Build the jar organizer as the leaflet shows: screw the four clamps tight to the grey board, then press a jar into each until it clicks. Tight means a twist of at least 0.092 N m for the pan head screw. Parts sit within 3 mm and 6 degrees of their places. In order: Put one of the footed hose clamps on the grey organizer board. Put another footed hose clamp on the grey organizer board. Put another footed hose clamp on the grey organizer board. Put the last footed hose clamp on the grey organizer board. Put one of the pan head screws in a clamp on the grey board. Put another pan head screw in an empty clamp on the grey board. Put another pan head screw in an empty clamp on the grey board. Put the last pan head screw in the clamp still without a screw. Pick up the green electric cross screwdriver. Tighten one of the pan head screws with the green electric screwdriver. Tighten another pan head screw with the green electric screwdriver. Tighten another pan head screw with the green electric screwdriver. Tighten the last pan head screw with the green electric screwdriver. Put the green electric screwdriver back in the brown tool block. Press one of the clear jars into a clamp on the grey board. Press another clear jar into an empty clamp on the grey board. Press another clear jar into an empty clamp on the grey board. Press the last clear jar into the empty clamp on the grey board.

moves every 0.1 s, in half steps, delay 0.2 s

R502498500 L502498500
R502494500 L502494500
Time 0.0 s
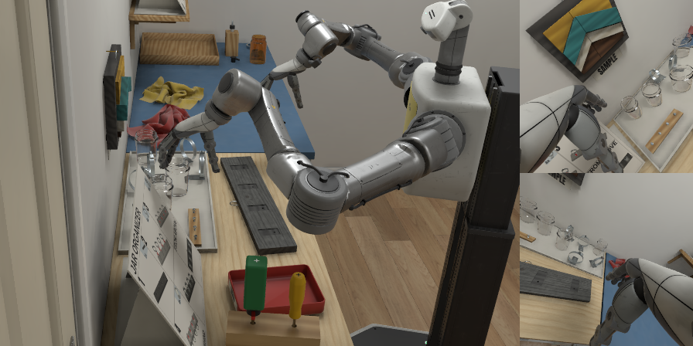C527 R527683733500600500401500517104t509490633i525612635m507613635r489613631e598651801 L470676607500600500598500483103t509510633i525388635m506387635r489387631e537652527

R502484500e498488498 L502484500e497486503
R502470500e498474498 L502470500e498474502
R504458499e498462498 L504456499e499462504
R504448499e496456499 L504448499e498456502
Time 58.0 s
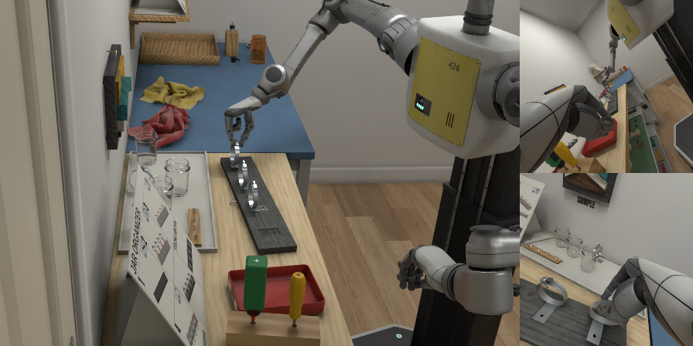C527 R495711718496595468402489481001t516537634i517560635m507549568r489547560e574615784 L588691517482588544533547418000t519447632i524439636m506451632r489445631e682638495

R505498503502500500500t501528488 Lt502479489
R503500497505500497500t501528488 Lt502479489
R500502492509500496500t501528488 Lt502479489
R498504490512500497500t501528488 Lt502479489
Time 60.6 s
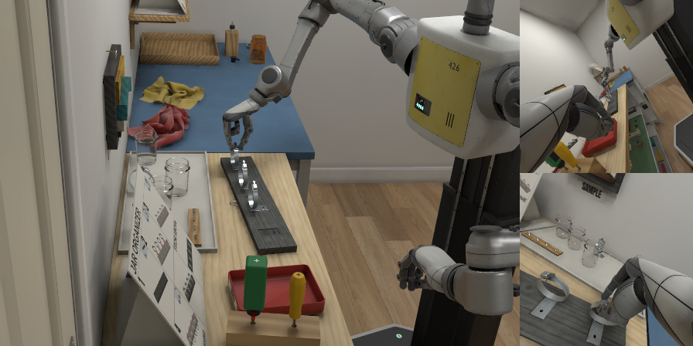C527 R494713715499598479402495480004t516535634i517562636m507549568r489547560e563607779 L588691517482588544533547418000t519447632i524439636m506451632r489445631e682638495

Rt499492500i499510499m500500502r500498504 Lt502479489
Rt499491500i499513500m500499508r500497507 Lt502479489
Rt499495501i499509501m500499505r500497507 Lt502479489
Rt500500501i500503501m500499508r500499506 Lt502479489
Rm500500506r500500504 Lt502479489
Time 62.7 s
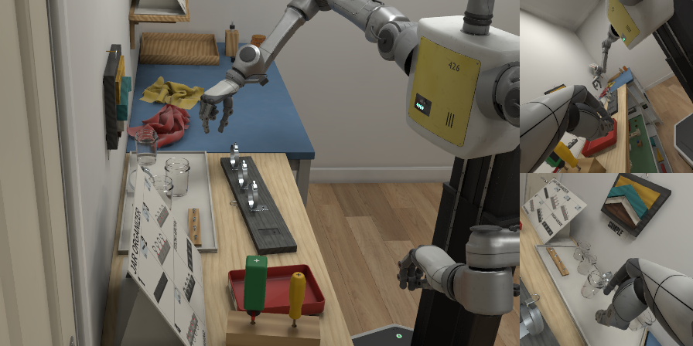C527 R475694703489598485424482437019t514526635i517575636m507547580r489544571e555607775 L588691517482588544533547418000t519447632i524439636m506451632r489445631e682638495

R438490458505466513500 Lt502479489
R438492458507466513500 Lt502479489
R438496458509468514500 Lt502479489
R435500457511468514500e440554448 Lt502479489
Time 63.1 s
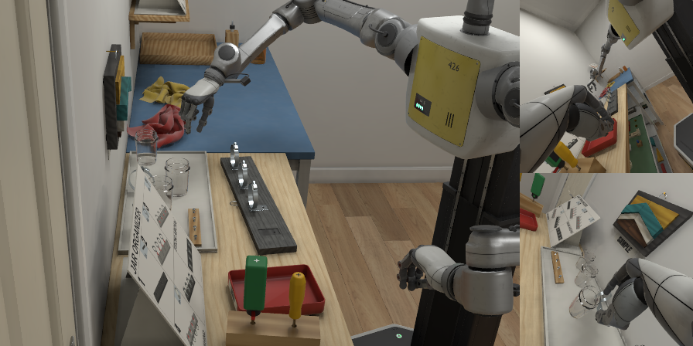C527 R461692694483597485445478419019t514526635i517575636m507547580r489544571e544617768 L588691517482588544533547418000t519447632i524439636m506451632r489445631e682638495

R435504455515468511500e438552438 Lt502479489
R437512456517468511500e433540428 Lt502479489
R440516458518470508500e434534420 Lt502479489
R447522462522474506500 Lt502479489
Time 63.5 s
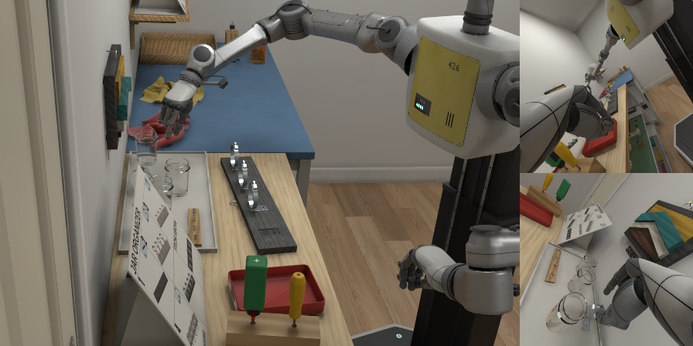C527 R444693683477597490472483406019t514526635i517575636m507547580r489544571e531627756 L588691517482588544533547418000t519447632i524439636m506451632r489445631e682638495

R456526468521476504500 Lt502479489
R471522478517482502500 Lt502479489
R483518487515490501500 Lt502479489
R495510495 Lt502479489
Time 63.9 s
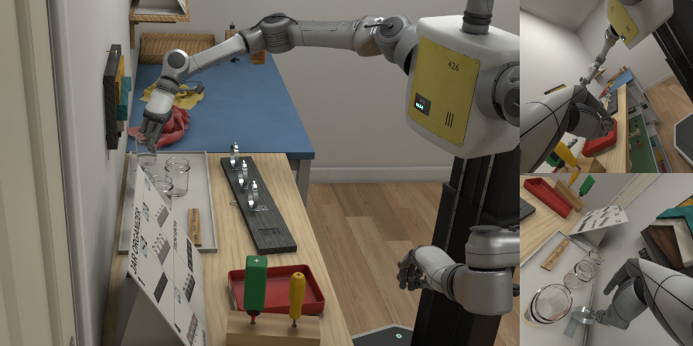C527 R434699676476597499489496401019t514526635i517575636m507547580r489544571e520632740 L588691517482588544533547418000t519447632i524439636m506451632r489445631e682637495

Lt502479489
R503498503500500502500 Lt502479489
Lt502479489
Lt502479489
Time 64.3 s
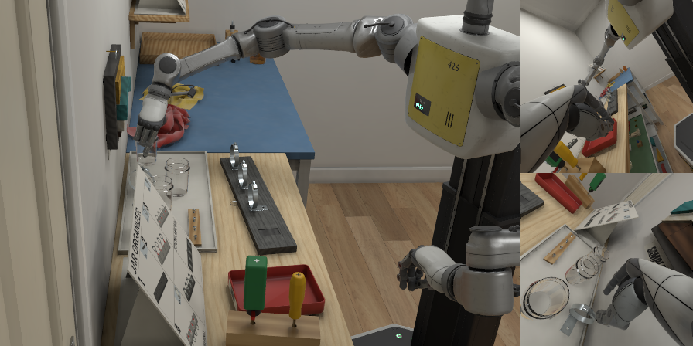C527 R433700676475597502491500400019t514526635i517575636m507547580r489544571e519632738 L588691517482588544533547418000t519447632i524439636m506451632r489445631e682637495

Lt502479489
Lt502479489
Lt502479489
Lt502479489
R502506502 Lt502479489
R500522502 Lt502479489
R500538502500500498500 Lt502479489
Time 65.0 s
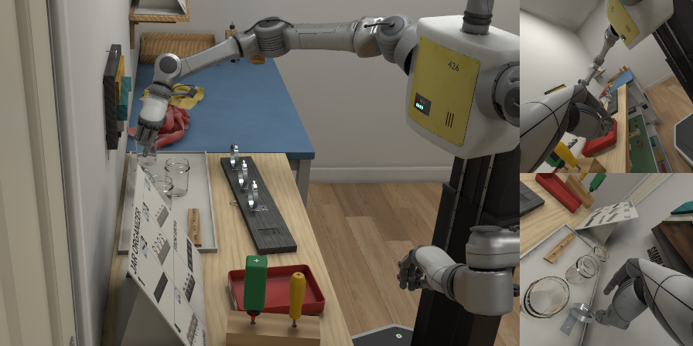C527 R433701676475597502491500400019t514526635i517575636m507547580r489544571e519633738 L588691517482588544533547418000t519447632i524439636m506451632r489445631e682638495

R500548500 Lt502479489
R500550500 Lt502479489
R502540502 Lt502479489
R502526502 Lt502479489
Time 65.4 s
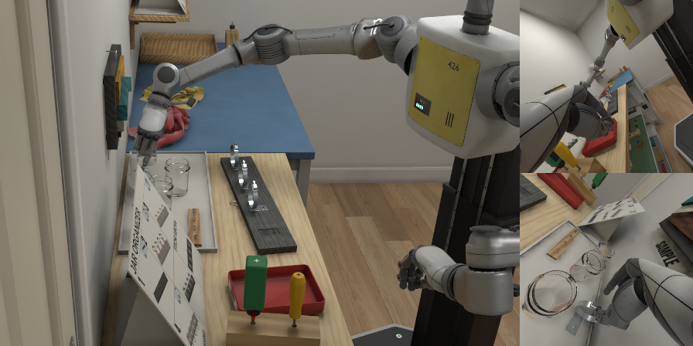C527 R433711676476597502491500400019t514526635i517575636m507547580r489544571e519639734 L588691517482588544533547418000t519447632i524439636m506451632r489445631e682638495

R502518502 Lt502479489
R504512501 Lt502479489
Lt502479489
Lt502479489
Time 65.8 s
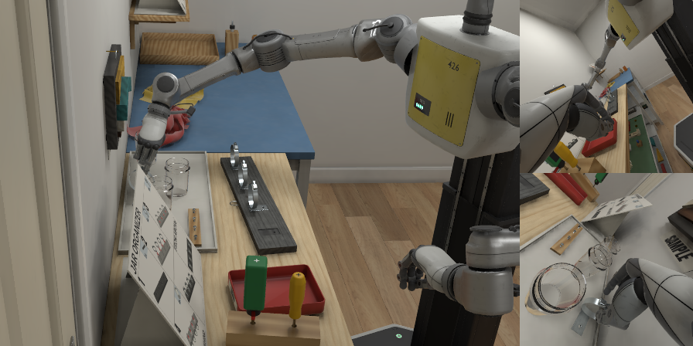C527 R433716676476597502491500400019t514526635i517575636m507547580r489544571e519642733 L588691517482588544533547418000t519447632i524439636m506451632r489445631e682637495

R500498500t501503500i500497500 Lt502479489
Rt501507500i500494500 Lt502479489
Ri500494500 Lt502479489
Rt501506500i500494500 Lt502479489
Rt501505500i500494500 Lt502479489
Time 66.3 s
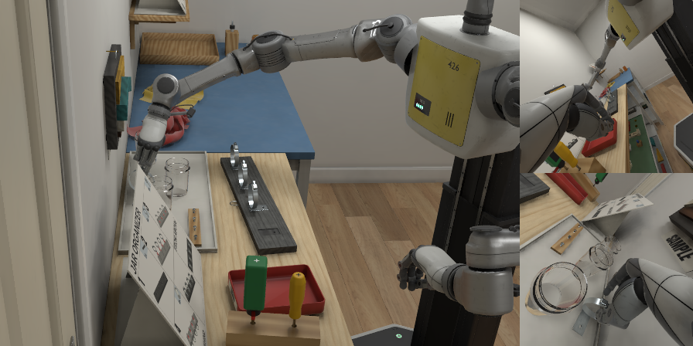C527 R433716676476597502491500400011t515531635i517570636m507547580r489544571e519642733 L588691517482588544533547418000t519447632i524439636m506451632r489445631e682637495

Rt501505500i500493500 Lt502479489
Rt501505500i501493500 Lt502479489
R502498502t501505500i501493500 Lt502479489
Rt500505498i501493498 Lt502479489
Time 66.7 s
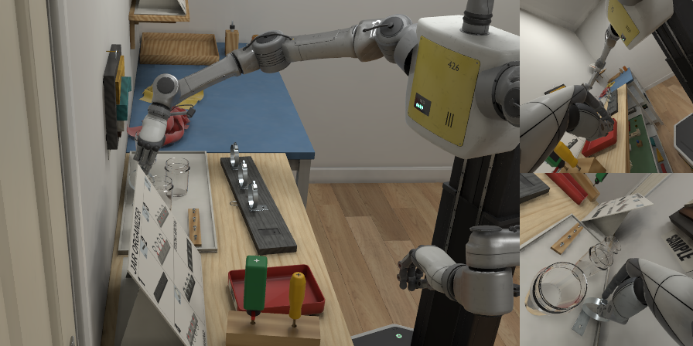C527 R433716676476597502491500400003t516537635i517564636m507547580r489544571e519642733 L588691517482588544533547418000t519447632i524439636m506451632r489445631e682638495

Rt502516494i503483493m500500497r500500497 Lt502479489
Rt503527488i505473486 Lt502479489
Rt503530487i505472486m500500496r500500497 Lt502479489
Rt503530487i505471486m500500497r500500497 Lt502479489
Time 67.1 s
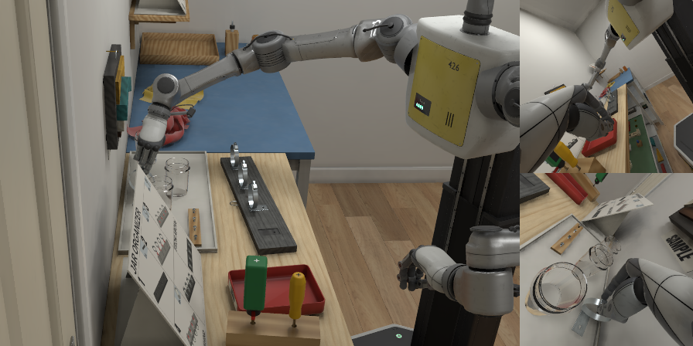C527 R433716676476597502491500400000t516538634i518561636m507547578r489544569e519642733 L588691517482588544533547418000t519447632i524439636m506451632r489445631e682638495

Rt503529487m500500497r500500497 Lt502479489
Rt503529487m500500497r500500497 Lt502479489
R502494502t503529488m500500497r500501497 Lt502479489
R502488502t503529488m500500497r500501497 Lt502479489
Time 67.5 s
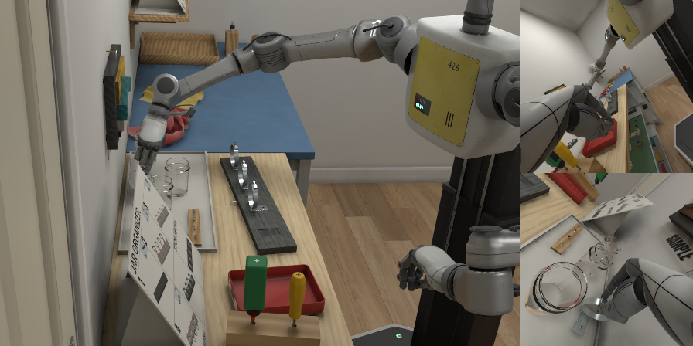C527 R433716676476597502491500400000t517539634i518562636m507548575r489544566e519642733 L588691517482588544533547418000t519447632i524439636m506451632r489445631e682637495

R502482502t503529488m500500497r500501497 Lt502479489
R502476502t503529488m500500497r500501497 Lt502479489
R502470500t503529488m500500497 Lt502479489
R502466500t503529488m500501497r500501499 Lt502479489
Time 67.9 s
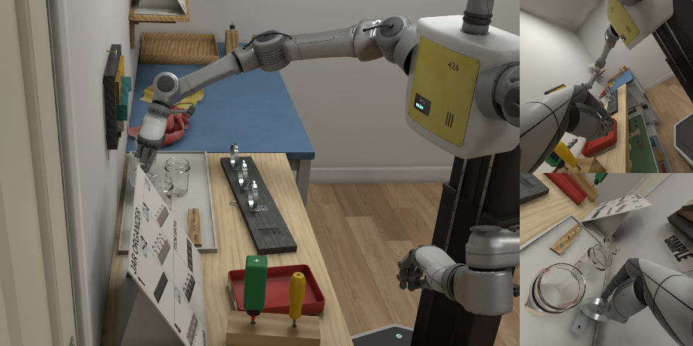C527 R433714676476597502491500400000t517539634i518562636m507548571r489545562e519640734 L588691517482588544533547418000t519447632i524439636m506451632r489445631e682637495

R504476501t503529488r500501499 Lt502479489
R502488502t503529488 Lt502479489
Rt503529488 Lt502479489
Rt503529487 Lt502479489
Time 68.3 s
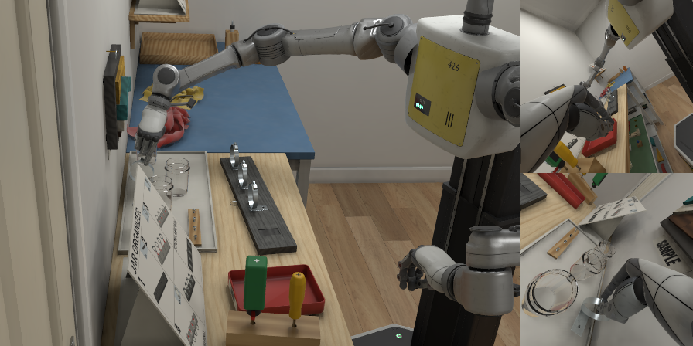C527 R433708676476597502491500400000t517539634i518562636m507549568r489546560e519637735 L588691517482588544533547418000t519447632i524439636m506451632r489445631e682638495

Rt504529487 Lt502479489
Rt504529488 Lt502479489
Rt504529488 Lt502479489
Rt504529488 Lt502479489
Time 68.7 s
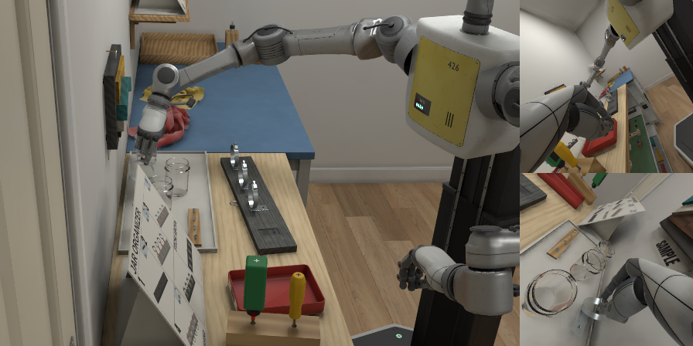C527 R433708676476597502491500400000t517539634i518562636m507549568r489546560e519637735 L588691517482588544533547418000t519447632i524439636m506451632r489445631e682638495

Rt504529488 Lt502479489
R506492499503496503500t504529487 Lt502479489
R510484498505490505500t504529487 Lt502479489
R513474495508482509500t504529487 Lt502479489
R517468494511474512500t504529488 Lt502479489
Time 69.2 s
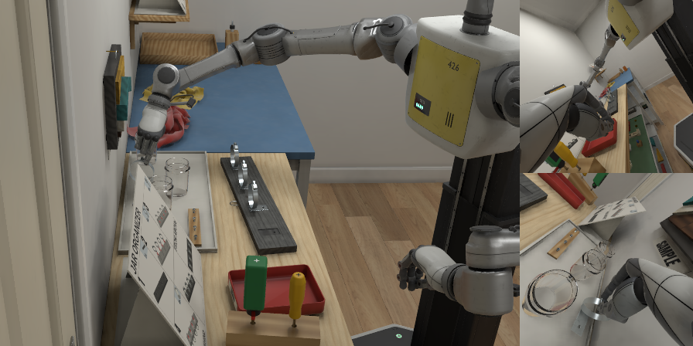C527 R433708676475597503493501400000t517539634i518562636m507549568r489546560e519636736 L588691517482588544533547418000t519447632i524439636m506451632r489445631e682637495

R520466490513470514500t504528488 Lt502479489
R522466489513468514500t504528488 Lt502479489
R522470489513468514500t504529488 Lt502479489
R522472489513466512500t504529488 Lt502479489
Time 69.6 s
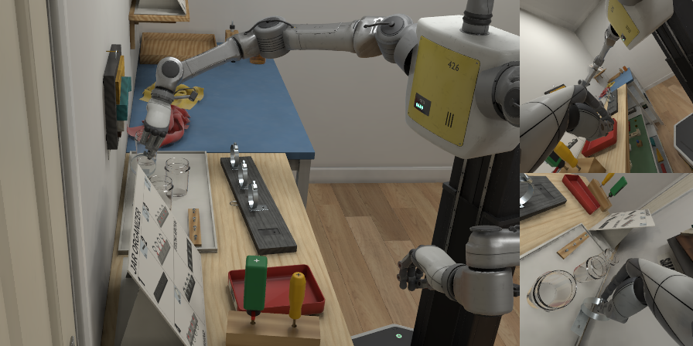C527 R437701674464593505515511402000t517539634i518562636m507549568r489546560e519630738 L588691517482588544533547418000t519447632i524439636m506451632r489445631e682638495

R524474489513466512500t504529488 Lt502479489
R525476491515466511500t504529487 Lt502479489
R526478488513466514500t504529487 Lt502479489
R526480488513466514500t504529487 Lt502479489
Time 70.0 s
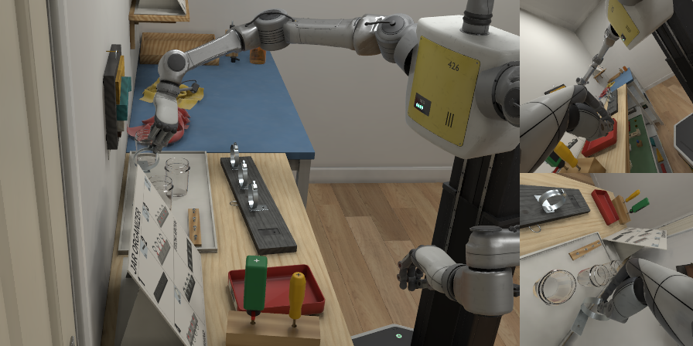C527 R440696672455589504534521408000t517539634i518562636m507549568r489546560e519626739 L588691517482588544533547418000t519447632i524439636m506451632r489445631e682638495

R526480488513466512500t504529488 Lt502479489
R524482489513466512500t504528488 Lt502479489
R526484488513466512500t504528488 Lt502479489
R526484488513466512500t504529487 Lt502479489
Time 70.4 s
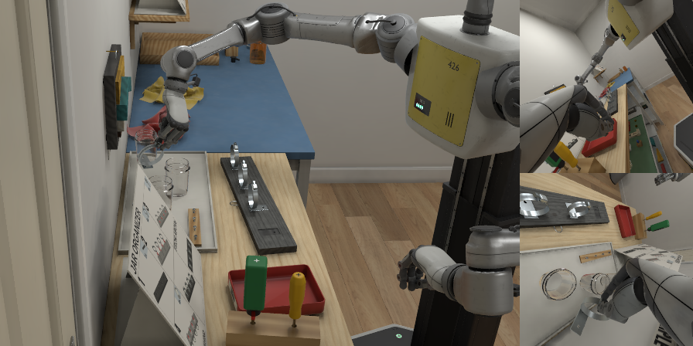C527 R445692669446584500553534423000t517539634i518562636m507549568r489546560e519622741 L588691517482588544532547418000t519447632i524439636m506451632r489445631e682638495

R526484488513466512500t504529488 Lt502479489
R527486490512466510500t504529488 Lt502479489
R527488490512466510500t504529488 Lt502479489
R526488488513466512500t504529487 Lt502479489
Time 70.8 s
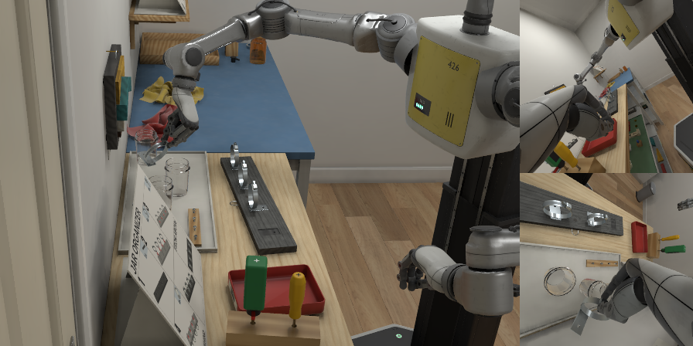C527 R450689666439579493567546442000t517539634i518562636m507549568r489546560e519619741 L588691517482588544533547418000t519447632i524439636m506451632r489445631e682638495

R524490489513466512500t504529487 Lt502479489
R527490490512466510500t504529487 Lt502479489
R526490488512466510500t504529487 Lt502479489
R524490489512466510500t504528488 Lt502479489
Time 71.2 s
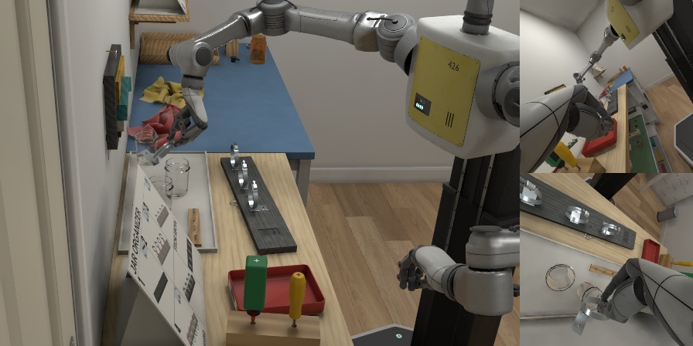C527 R456686662436574483575558468000t517539634i518562636m507549568r489546560e519616741 L588691517482588544533547418000t519447632i524439636m506451632r489445631e682638495

R524490489512464510500t504528488 Lt502479489
R526492488512464510500t504528488 Lt502479489
R526492488512466510500t504528488 Lt502479489
R524492489512466510500t504528488 Lt502479489
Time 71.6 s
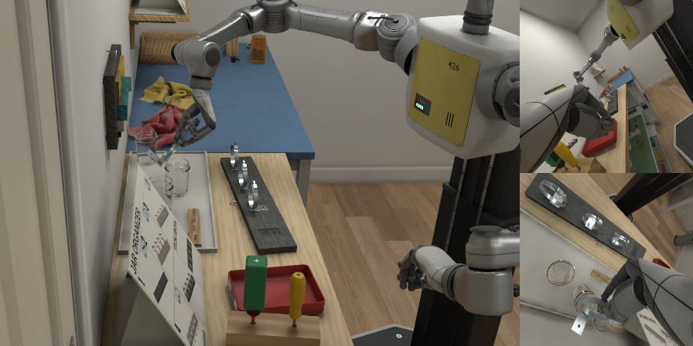C527 R460685660436572473576564491000t517539634i518562636m507549568r489546560e519614740 L588691517482588544533547418000t519447632i524439636m506451632r489445631e682638495

R525494491512464510500t504528488 Lt502479489
R526494488512464510500t504528488 Lt502479489
R524494489514466509500t504528488 Lt502479489
R524494489514466509500t504528488e493486487 Lt502479489
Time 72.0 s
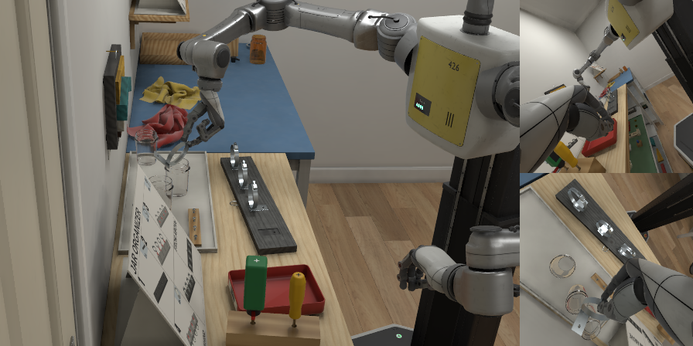C527 R466683656439570462569570519000t517539634i518562636m507549568r489546560e518612740 L588691517482588544533547418000t519447632i524439636m506451632r489445631e682638495

R524496489512466510500t505528488 Lt502479489
R524496489512464508500 Lt502479489
R526496488512464508500 Lt502479489
R524496489514466509500 Lt502479489
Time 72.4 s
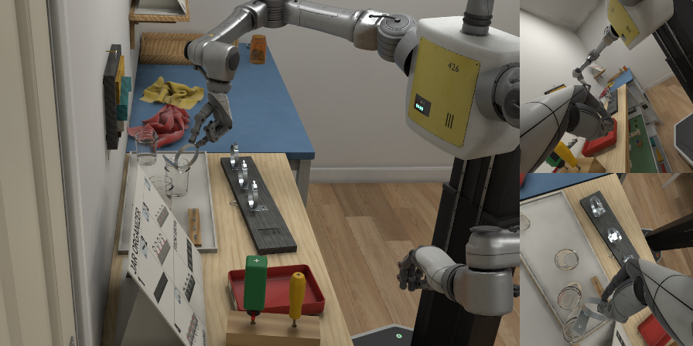C527 R471683653446570454556571542000t517539634i518562636m507549568r489546560e517610738 L588691517482588544533547418000t519447632i524439636m506451632r489445631e682638495

R524498489514466507500 Lt502479489
R524498487514464507500 Lt502479489
R524498487514464507500 Lt502479489
R524498487512466508500 Lt502479489
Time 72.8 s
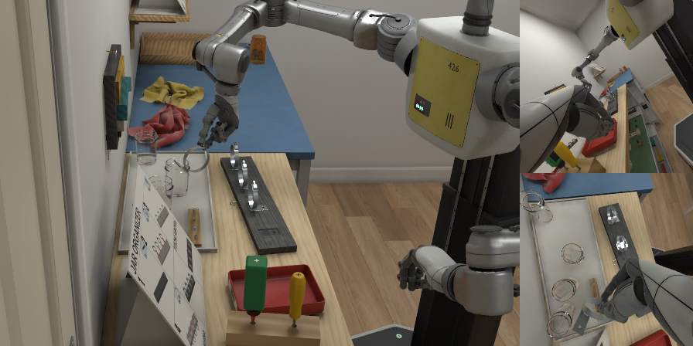C527 R475683650453572448540569560000t517539634i518562636m507549568r489546560e516609736 L588691517482588544533547418000t519447632i524439636m506451632r489445631e682638495

R524498489512466508500 Lt502479489
R524498489514466507500 Lt502479489
R524500487514466507500 Lt502479489
R522500487514464507500 Lt502479489
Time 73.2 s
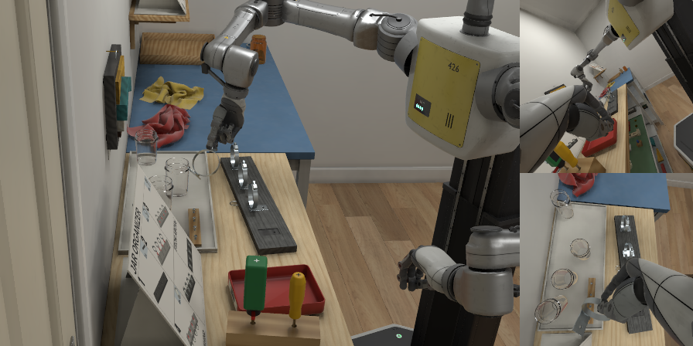C527 R481683647463574444519565574000t517539634i518562636m507549568r489546560e515608733 L588691517482588544532547418000t519447632i524439636m506451632r489445631e682638495

R522500487514464507500 Lt502479489
R524500487514466507500 Lt502479489
R524502487514466509500e491490475 Lt502479489
R524502487514466509500 Lt502479489
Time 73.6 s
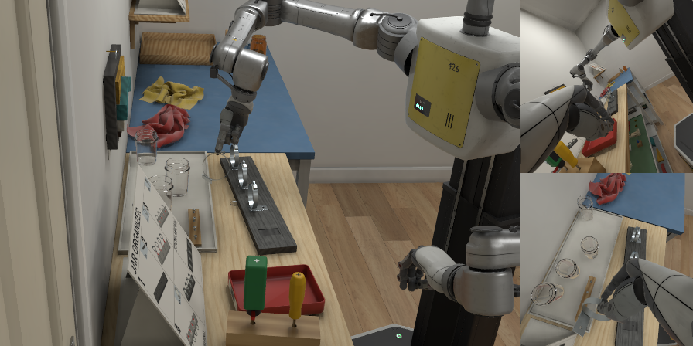C527 R486683643475579444492556583000t517539634i518562636m507549568r489546560e513607730 L588691517482588544533547418000t519447632i524439636m506451632r489445631e682638495

R524502487516466507500 Lt502479489
R522502487516466507500 Lt502479489
R522504487516466507500 Lt502479489
R523504485516466507500 Lt502479489
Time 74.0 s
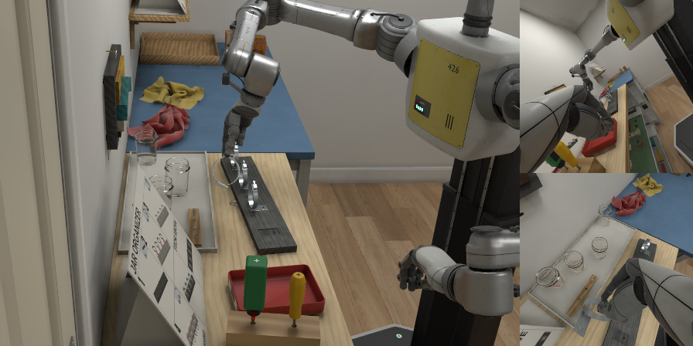C527 R491684641483584448470546583000t517539634i518562636m507549568r489546560e512605725 L588691517482588544533547418000t519447632i524439636m506451632r489445631e682638495

R524504487516466507500 Lt502479489
R524504487516466507500 Lt502479489
R522506487516466507500 Lt502479489
R523506485516466507500 Lt502479489
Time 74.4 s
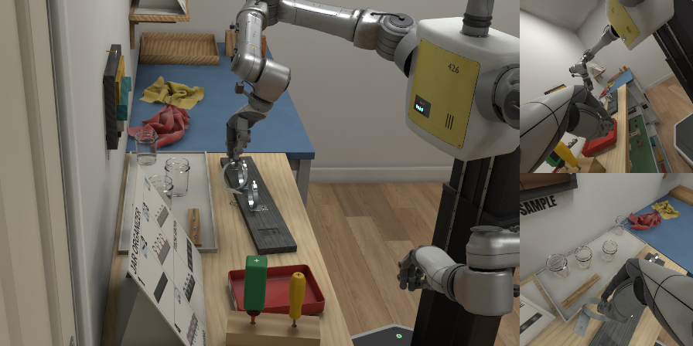C527 R496686638491589455447534578000t517539634i518562636m507549568r489546560e510604719 L588691517482588544533547418000t519447632i524439636m506451632r489445631e682638495

R523508485516466507500 Lt502479489
R524508487516466507500 Lt502479489
R524508487518466506500 Lt502479489
R524508487518466506500 Lt502479489
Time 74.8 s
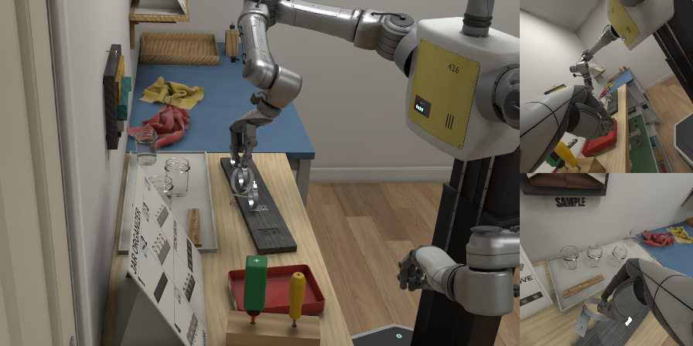C527 R501688634498594466425521563000t517539634i518562636m507549568r489546560e508604713 L588691517482588544533547418000t519447632i524439636m506451632r489445631e682638495

R523510485516466507500 Lt502479489
R524512487516466507500 Lt502479489
R522512487518466506500 Lt502479489
R524514487518466506500e494492452 Lt502479489
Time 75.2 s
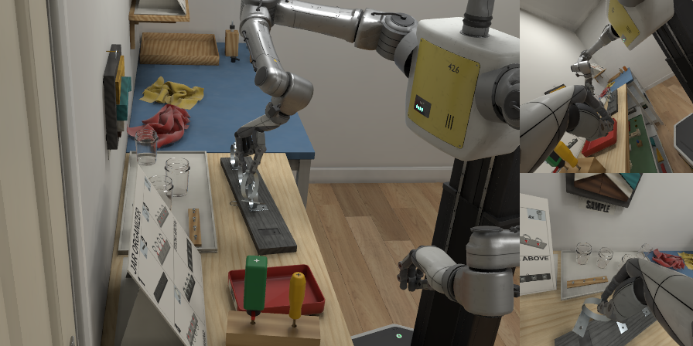C527 R506691631500598478411510544000t517539634i518562636m507549568r489546560e506604706 L588691517482588544533547418000t519447632i524439636m506451632r489445631e682638495

R524516487518468506500e494494452 Lt502479489
R523516485518468506500e496502452 Lt502479489
R524520487518468506500 Lt502479489
R524520487518468508500 Lt502479489
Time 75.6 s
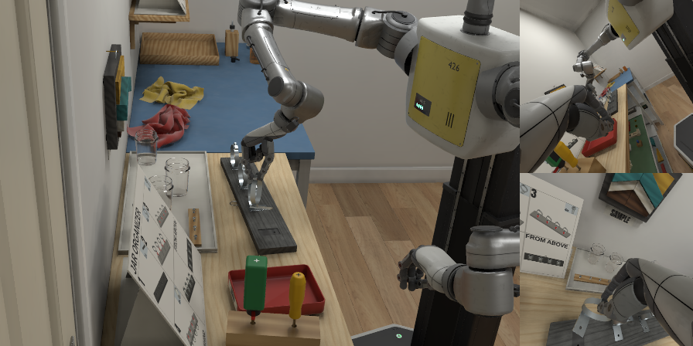C527 R510694628500599490403502524000t517539634i518562636m507549568r489546560e505603696 L588692517482588544532548418000t519447632i524439636m506451632r489445631e682638495

R522522487520468508500 Lt502479489
R522526487520468508500 Lt502479489
R522528489518470506500 Lt502479489
R520526490518474506500 Lt502479489
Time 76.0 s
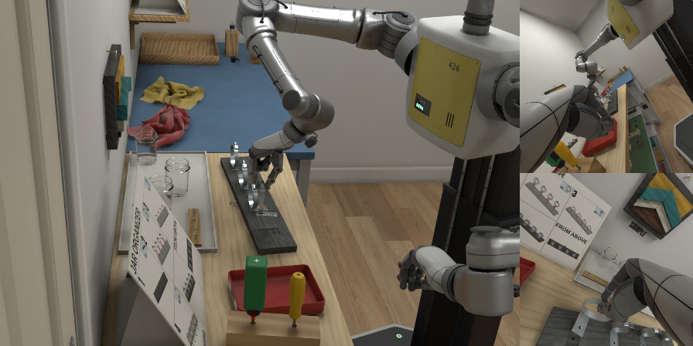C527 R514699625495600504400495500000t517539634i518562636m507549568r489546560e505605685 L588691517482588544532547418000t519447632i524439636m506451632r489445631e682638495

R513524493513480505500 Lt502479489
R509522496509486502500 Lt502479489
R506522501504494501500 Lt502479489
R503522503502498502500 Lt502479489
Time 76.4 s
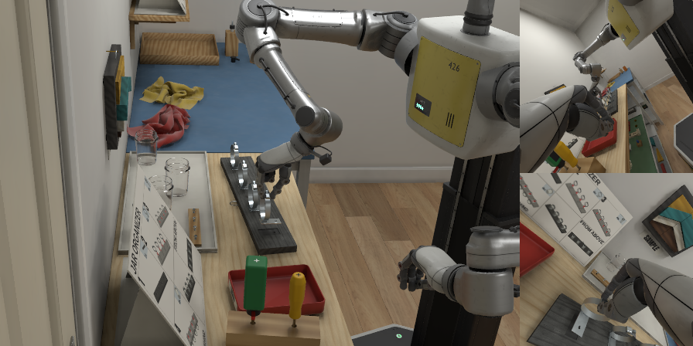C527 R518705623489598514402492482000t517539634i518562636m507549568r489546560e505607677 L588692517482588544532547418000t519447632i524439636m506451632r489445631e682638495

R501514504 Lt502479489
Lt502479489
R502500502 Lt502479489
Lt502479489
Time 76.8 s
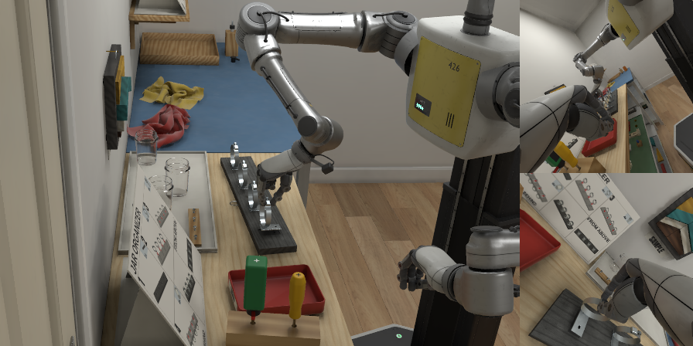C527 R518709623488598516402492480000t517539634i518562636m507549568r489546560e505610675 L588691517482588544532547418000t519447632i524439636m506451632r489445631e682637495

Lt502479489
Lt502479489
R499498504 Lt502479489
Lt502479489
Lt502479489
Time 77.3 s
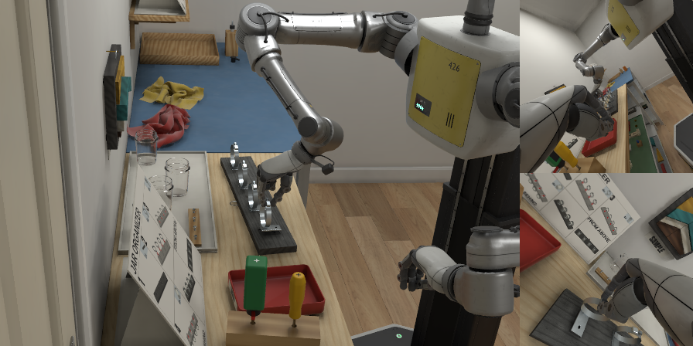C527 R518709623488598516402492480000t517539634i518562636m507549568r489546560e505610675 L588691517482588544533547418000t519447632i524439636m506451632r489445631e682638495

Lt502479489
Lt502479489
Lt502479489
Lt502479489
Lt502479489
Lt502479489
Lt502479489
Lt502479489
R501502504 Lt502479489
R503506503498500502500 Lt502479489
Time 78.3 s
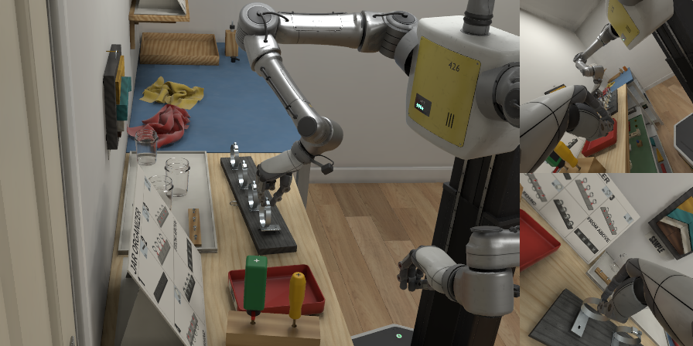C527 R518709623488598516402492480000t517539634i518562636m507549568r489546560e505610676 L588691517482588544532547418000t519447632i524439636m506451632r489445631e682638495

R502510502497498505500 Lt502479489
R502508502 Lt502479489
R500506502 Lt502479489
R501504504 Lt502479489
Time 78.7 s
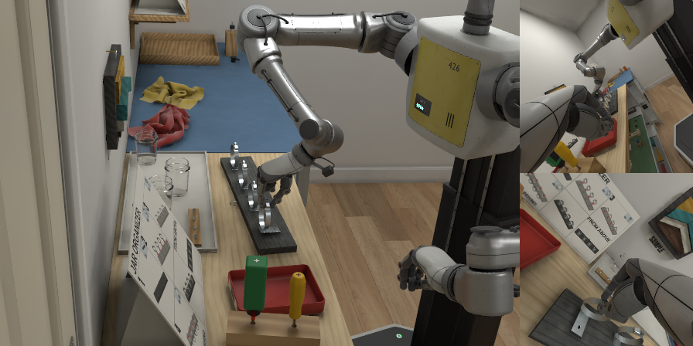C527 R518711623486598514403490479000t517539634i518562636m507549568r489546560e506612675 L588691517482588544532547418000t519447632i524439636m506451632r489445631e682638495

R503502503 Lt502479489
R506500507 Lt502479489
R506500507502500500500 Lt502479489
R503500505504502499500 Lt502479489
